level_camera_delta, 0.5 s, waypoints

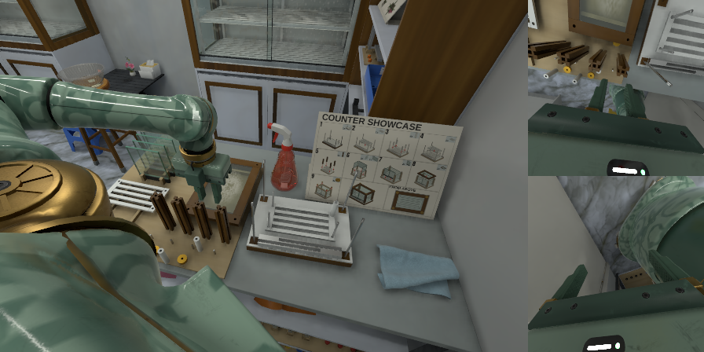R 158 877 -283, 1 100 1, -91 1 42, 110. L -129 434 369, 0 100 -1, 97 0 -26, 30. Base. Camera 1518, 0 71 71, 100 0 0

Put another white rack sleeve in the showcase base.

R500500500 L424575481500499501500 B500500500
